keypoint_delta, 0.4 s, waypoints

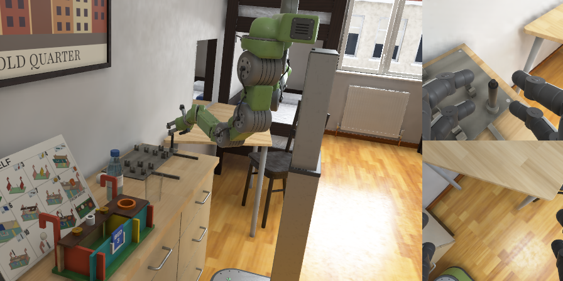R 348 462 2103, -25 90 36, 87 5 48, 126, tips 18 -74 147, 18 74 147, -18 74 147, -18 -74 147. L -133 558 1778, -44 57 69, 85 1 53, 38, tips 19 27 146, 18 -27 147, -18 -27 146, -18 27 146. Base. Camera 686, 3 32 95, 100 -9 0

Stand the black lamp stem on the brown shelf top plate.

R500500500t500500500i500500500m500500500r500500500 L481538530506500503498501499t500500500i500500500m500500500r500500500 B500500500
